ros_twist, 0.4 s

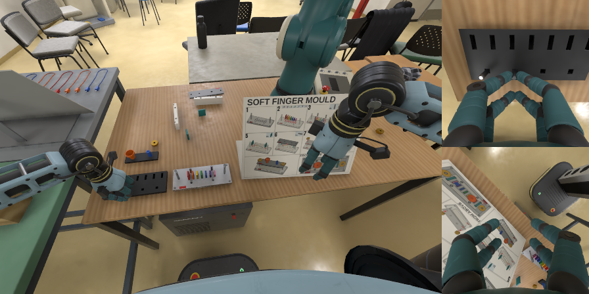R 328 -283 210, 0 0 -100, -72 69 0, 48, tips 19 -32 131, 19 32 131, -19 32 131, -19 -32 131. L 392 285 40, 0 0 -100, 0 -100 0, 4, tips 19 8 131, 19 -11 131, -19 -6 131, -19 6 131. Base. Camera 127 -10 590, 60 -8 -79, -13 -99 0

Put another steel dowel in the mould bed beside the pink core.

right_twist: {linear: {x: 0.000, y: 0.000, z: 0.000}, angular: {x: 0.00, y: 0.00, z: 0.00}}
right_gripper: {position: 0.048}
right_thumb: {thumb_x: 0.000, thumb_y: 0.000, thumb_z: 0.000}
right_index: {index_x: 0.000, index_y: 0.000, index_z: 0.000}
right_middle: {middle_x: 0.000, middle_y: 0.000, middle_z: 0.000}
right_ring: {ring_x: 0.000, ring_y: 0.000, ring_z: 0.000}
left_twist: {linear: {x: 0.001, y: -0.007, z: 0.023}, angular: {x: 0.00, y: 0.00, z: 0.00}}
left_gripper: {position: 0.001}
left_thumb: {thumb_x: 0.000, thumb_y: 0.000, thumb_z: 0.000}
left_index: {index_x: 0.000, index_y: 0.000, index_z: 0.000}
left_middle: {middle_x: 0.000, middle_y: 0.000, middle_z: 0.000}
left_ring: {ring_x: 0.000, ring_y: 0.000, ring_z: 0.000}
cmd_vel: {linear: {x: 0.000, y: 0.000}, angular: {z: 0.000}}
